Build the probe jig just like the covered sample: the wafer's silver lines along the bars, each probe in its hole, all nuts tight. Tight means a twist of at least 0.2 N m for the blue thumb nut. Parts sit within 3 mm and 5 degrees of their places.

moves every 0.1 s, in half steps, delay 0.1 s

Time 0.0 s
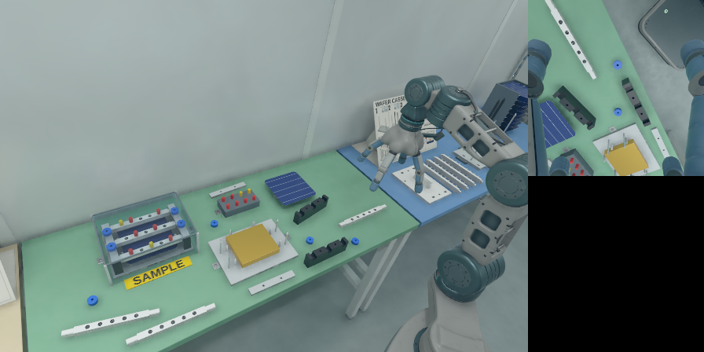C540 R608650443500600500433500426160t500407658i593500658m500593658r407500658e643600382

hold
B501500502
B503500509
B505500519
B508500528
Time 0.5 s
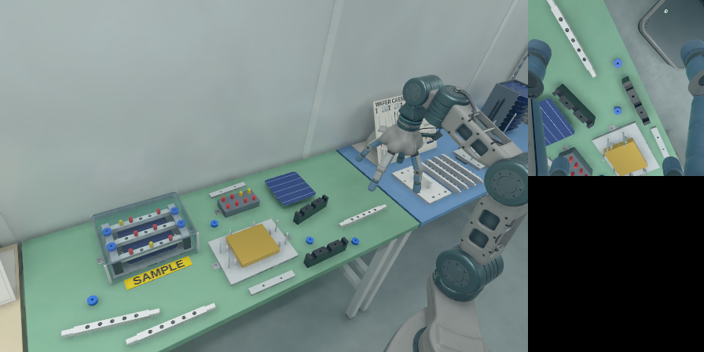C540 R604650443500600500435500424160t500407658i593500658m500593658r407500658e641600382

R498500498 B511500537
B514501544
B516501552
R498500500 B518501558
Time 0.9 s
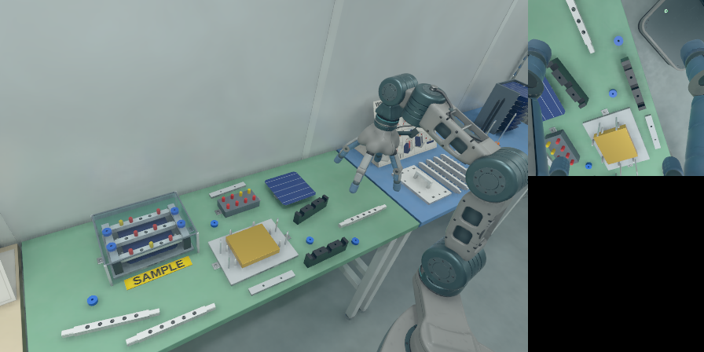C540 R588650440500600500444500417160t500407658i593500658m500593658r407500658e633600384

B520501563
R498500500 B522501569
B523502573
B524502577
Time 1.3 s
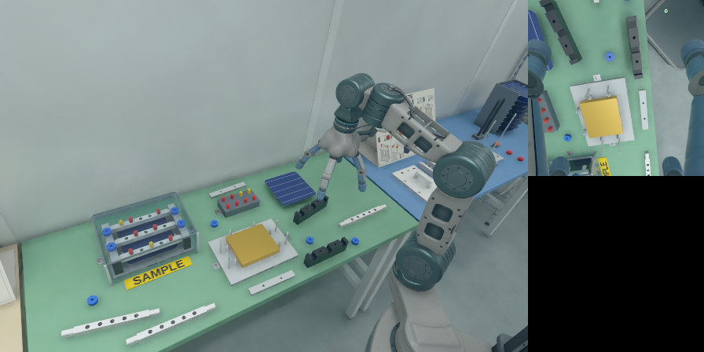C540 R558650432500600500461500408160t500407658i593500658m500593658r407500658e615600386

R500500498 B525502578
B525502579
B525502581
B525502580
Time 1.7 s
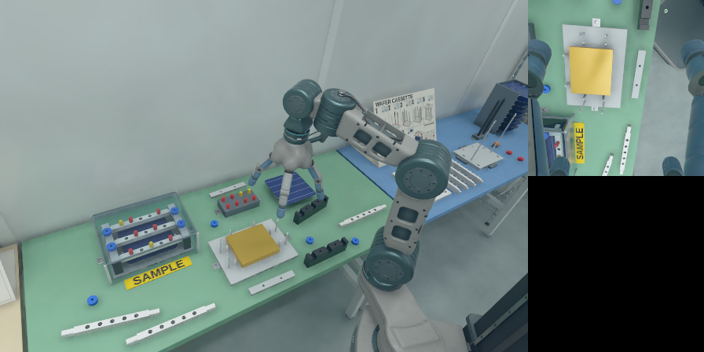C540 R526650414500600500485500401160t500407658i593500658m500593658r407500658e592600383

B524502577
B523502574
B522502571
B521502566
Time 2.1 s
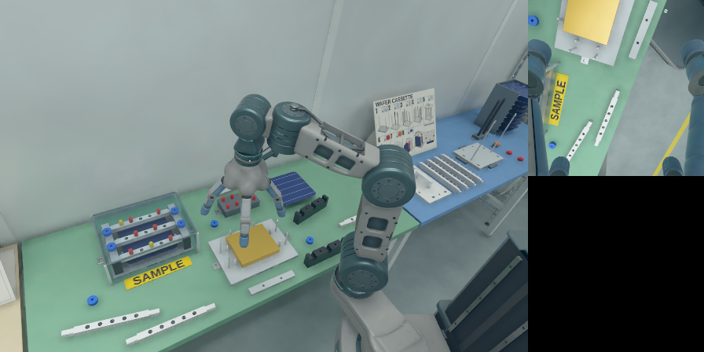C540 R500650390500600500509500400160t500407658i593500658m500593658r407500658e571600375

B520502560
B517501554
B515501547
R502498502 B513501540
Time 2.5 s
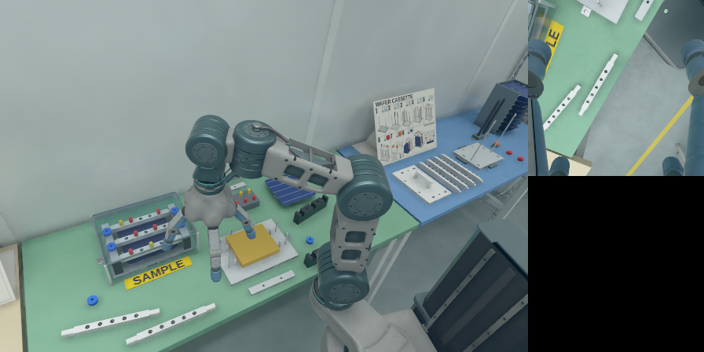C540 R484650367500600500527500404160t500407658i593500658m500593658r407500658e556600365

B510501532
R500500502 B507501523
B504501514
R500500502
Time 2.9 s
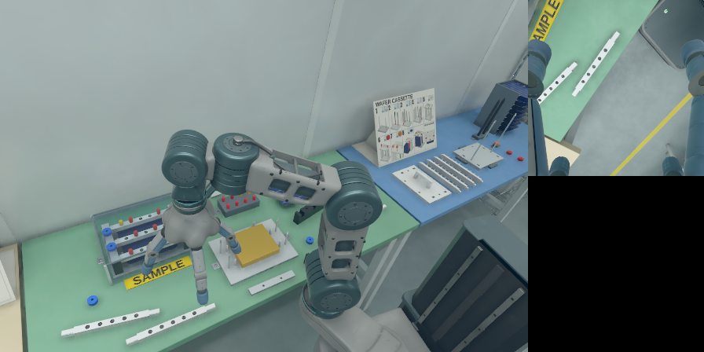C540 R478650356500600500535500406160t500407658i593500658m500593658r407500658e549600359

B501501498
B501501491
B502501482
B503501473
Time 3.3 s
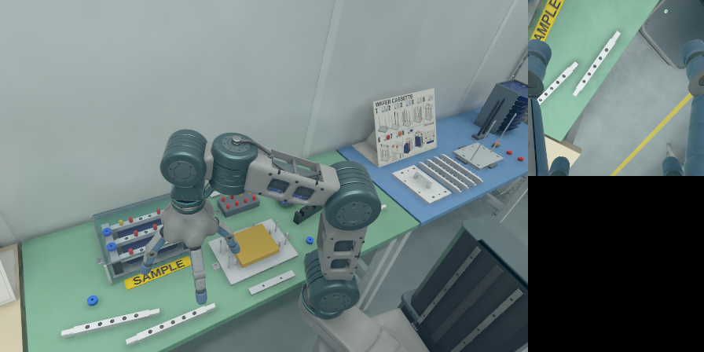C540 R478650357500600500534500406160t500407658i593500658m500593658r407500658e548600359

R500500502 B504500466
R500500502 B505500459
B505500453
B506500446
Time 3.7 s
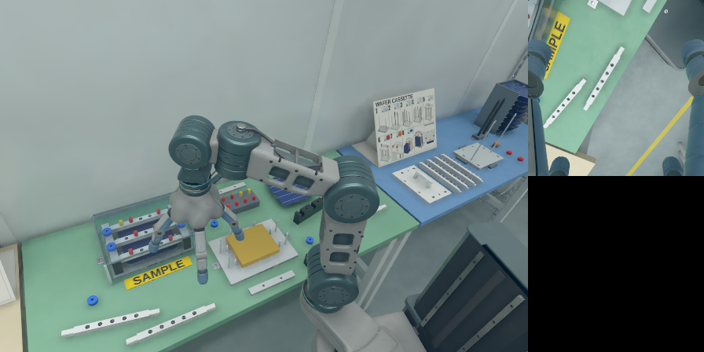C540 R479650370500600500524500403160t500407658i593500658m500593658r407500658e549600363

B507500441
R500500500 B508500435
B509500430
B509500426
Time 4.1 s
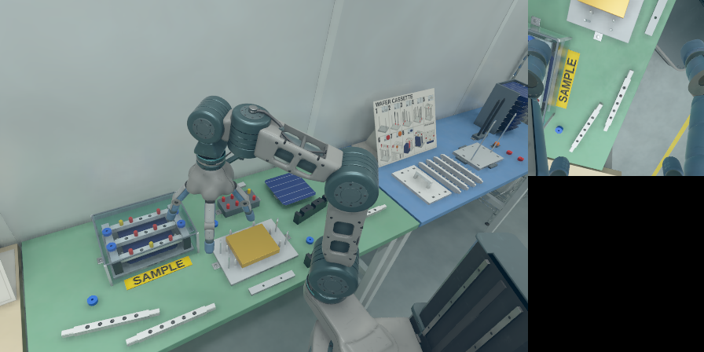C540 R485650390500600500506500400160t500407658i593500658m500593658r407500658e552600371

R500500502 B509500422
B510500419
B510500416
B510500414
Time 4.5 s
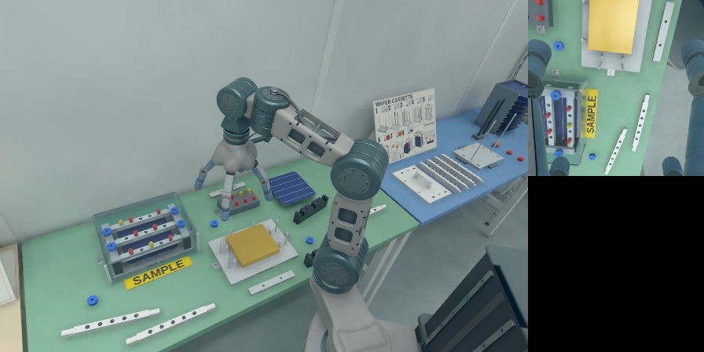C540 R497650414500600500483500402160t500407658i593500658m500593658r407500658e558600379

B511500413
B511500414
B510500414
B510500415
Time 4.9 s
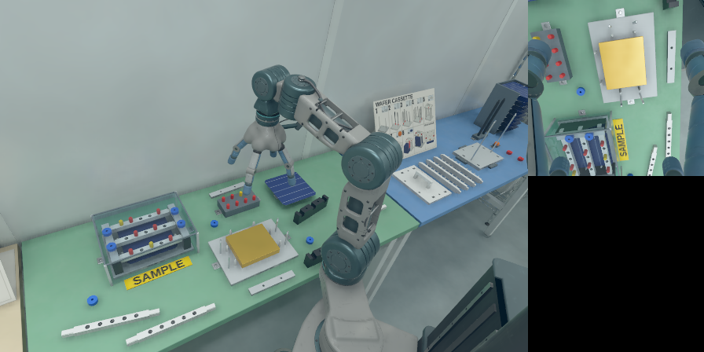C540 R519650438500600500456500410160t500407658i593500658m500593658r407500658e569600388

B510500417
B510500420
B510500424
B509500428
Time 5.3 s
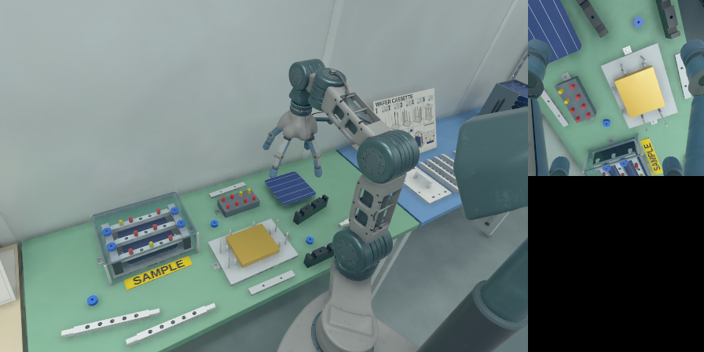C540 R538650452500600500438500422160t500407658i593500658m500593658r407500658e576600392

B508500432
B508500438
B507500444
R498500500 B506500450
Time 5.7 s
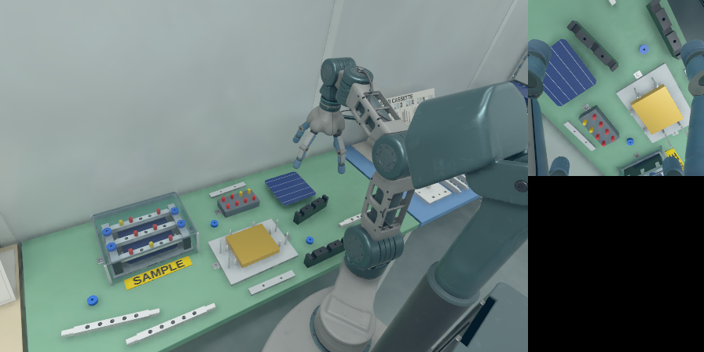C540 R561650461500600500423500436160t500407658i593500658m500593658r407500658e586600395

B506500458
B505500466
R496500500 B504500473
B503501480
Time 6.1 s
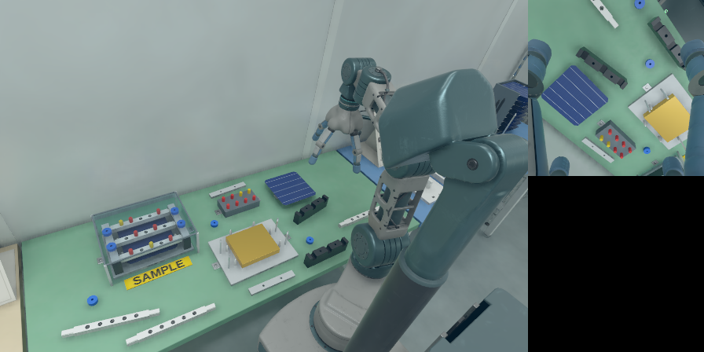C540 R573650464500600500416500445160t500407658i593500658m500593658r407500658e591600395

B502501489
R498500500
hold
hold
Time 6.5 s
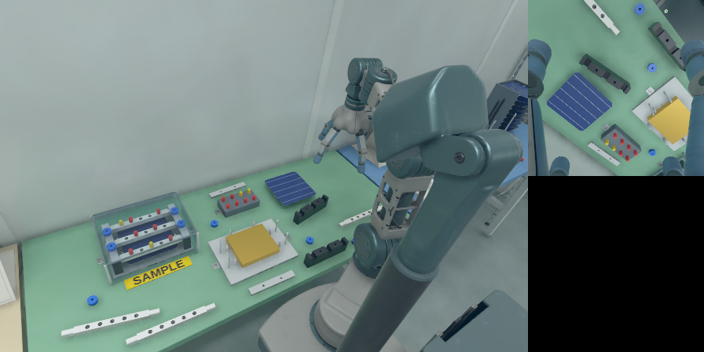C540 R575650464500600500415500447160t500407658i593500658m500593658r407500658e592600396

hold
hold
R491520511 B500500500
R481542525
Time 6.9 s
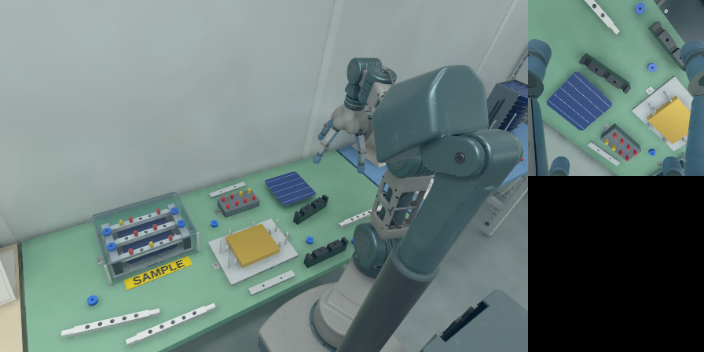C540 R574651465500600500415500447160t500407658i593500658m500593658r407500658e591600396

R467570542
R460588553
R455600560500502500500
R453602562
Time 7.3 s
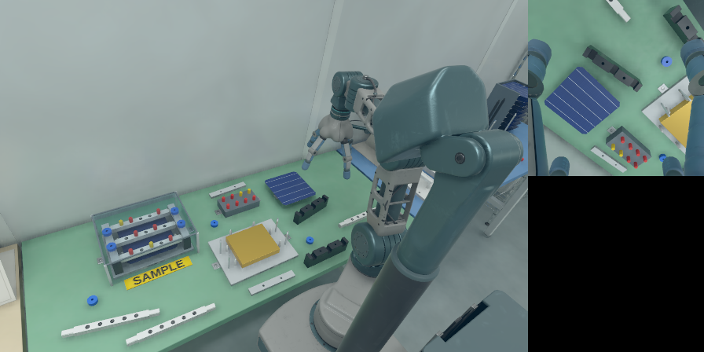C540 R568666474500600499415500447160t500407658i593500658m500593658r407500658e588601403

R453604562
R453604562
R453604562
R453604562504502501500
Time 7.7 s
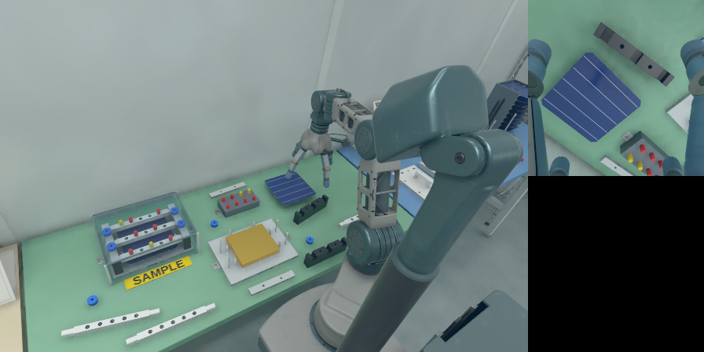C540 R558688487500600498415499448160t500407658i593500658m500593658r407500658e581606418

R453600562
R457594556502502500500
R469576542
R483554524
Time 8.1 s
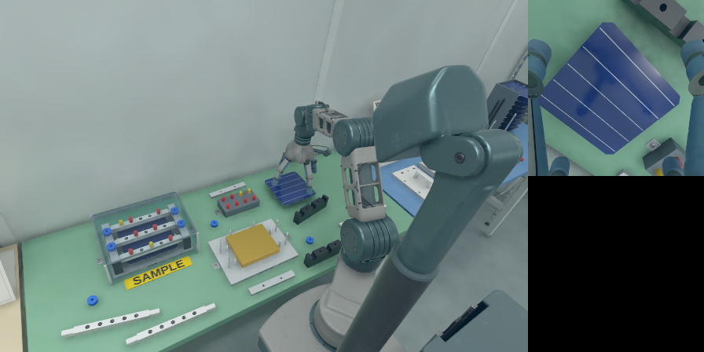C540 R549710499500600498414500449160t500407658i593500658m500593658r407500658e570618436

R493526511
hold
hold
hold
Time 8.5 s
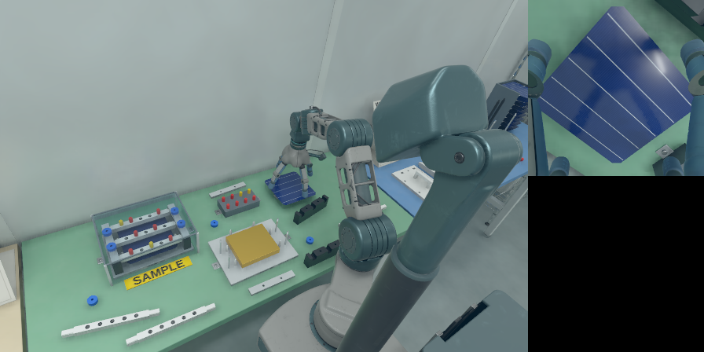C540 R548713501500600499414500449160t500407658i593500658m500593658r407500658e569620438

hold
R502514500
R502528498
R502534500
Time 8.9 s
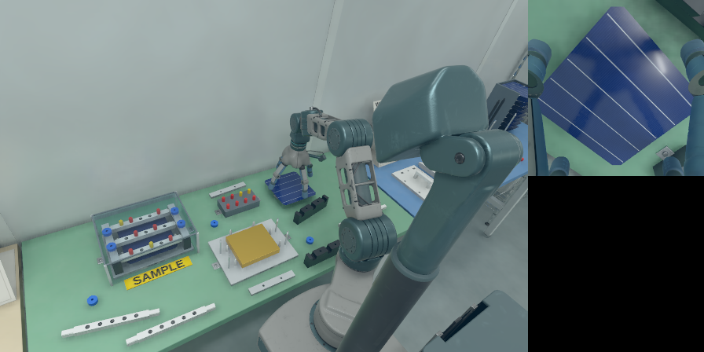C540 R548715501500600500414500449160t500407658i593500658m500593658r407500658e569620438

R500532500e503516508
R502530500
R502526498
R500516500
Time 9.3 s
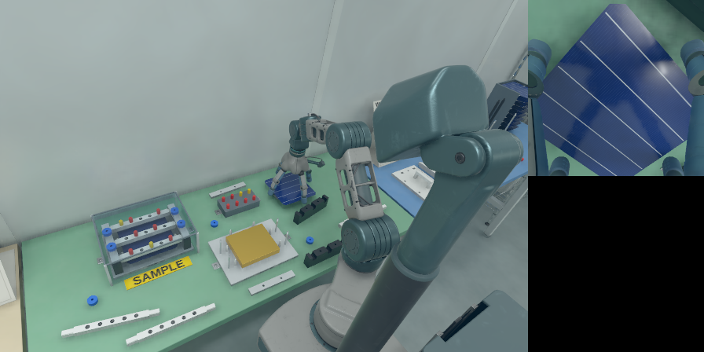C540 R548722501500600500414500449160t500407658i593500658m500593658r407500658e569623440

hold
hold
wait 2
Rt500512500i488500500m500488500r512500500
hold
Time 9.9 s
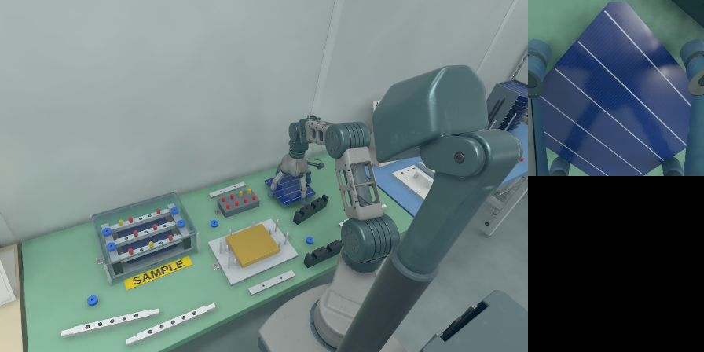C540 R548723501500600500414500449160t500407658i593500658m500593658r407500658e569624441

Rt500511500i489500500m500489500r511500500
Rt500499501i499500502m500498502r501500502
Rt500502503i494500504m500493504r506500504
hold
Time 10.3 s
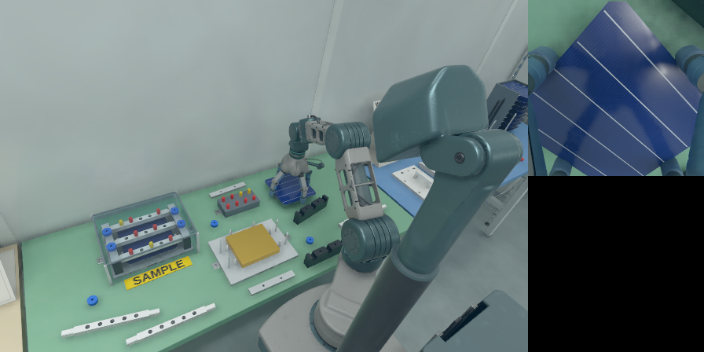C540 R548723501500600500414500449155t500414657i587500657m500588657r413500657e569624441

R500490500r506500502
R500470500i494500502m500494502
R500452500
R500444500
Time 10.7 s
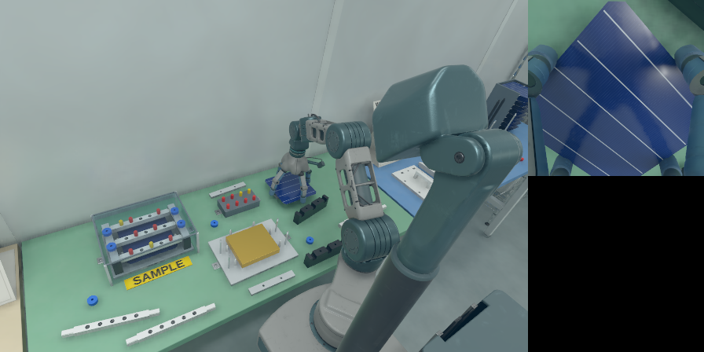C540 R548719501500600500414500449155t500413659i587500659m500587659r413500659e570622439

R500442500
R498442498500500500500
R492442485
R483444462
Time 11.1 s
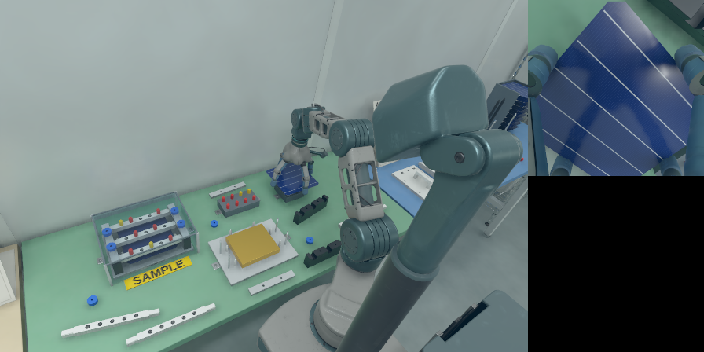C540 R548708501500600500414500449155t500413659i587500659m500587659r413500659e571618436

R469454431
R458474402
R450490387
R447494382
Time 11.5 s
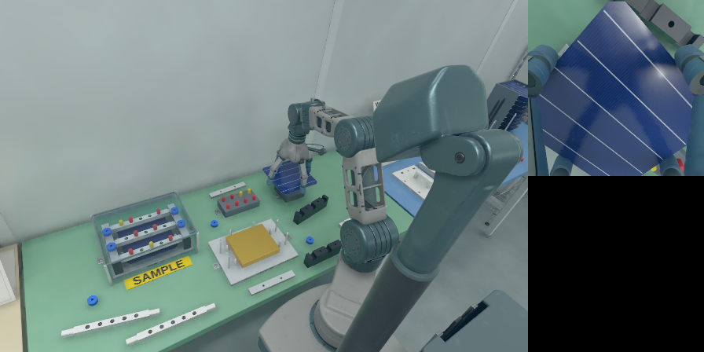C540 R542699487500600501414500449155t500413659i587500659m500587659r413500659e571610425

R445494380
R445494380
R445496380
R447496382
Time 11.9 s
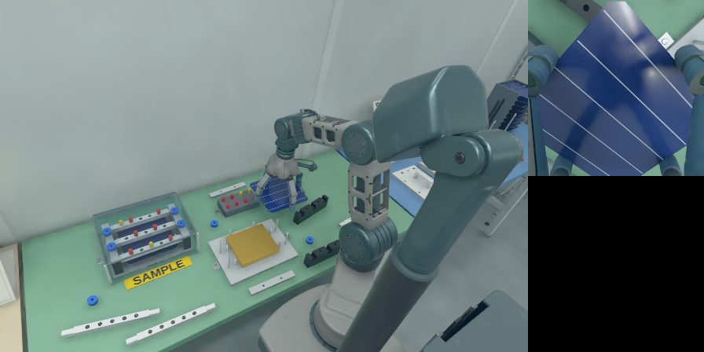C540 R531698463500600501414501449155t500413659i587500659m500587659r413500659e572604410

R447494380
R447494380
R452506393
R462530418
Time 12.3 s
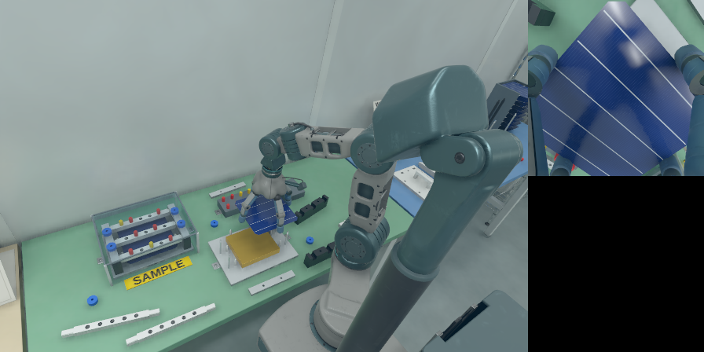C540 R520697438500600501414501449155t500413659i587500659m500587659r413500659e573601400

R473548449
R487554475
R497552492
R502552500e478512517
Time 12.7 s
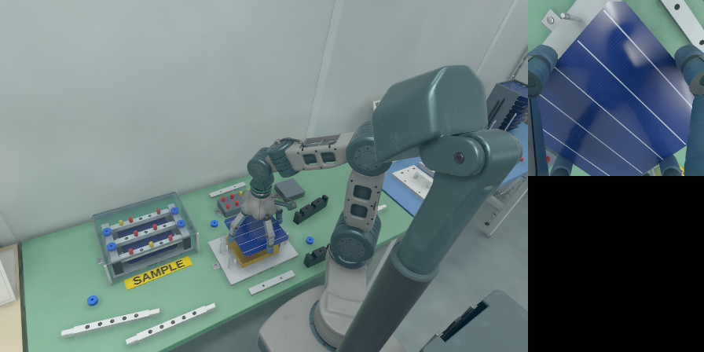C540 R514705426501600500414501449155t500413659i587500659m500587659r413500659e569601399

R500550500
R500546500
R500534500
R502516500
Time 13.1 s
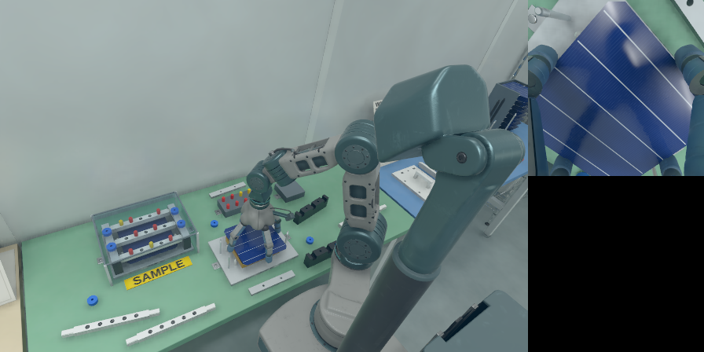C540 R514716425500600500414500449155t500413659i587500659m500587659r413500659e563603403

R502502500
hold
hold
R498504500
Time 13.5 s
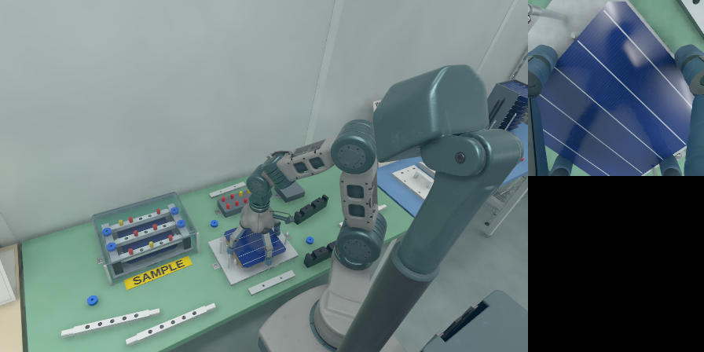C540 R514718425500600500414500449155t500413659i587500659m500587659r413500659e562603403

R498510500
R498512500
R500512500
R500512500
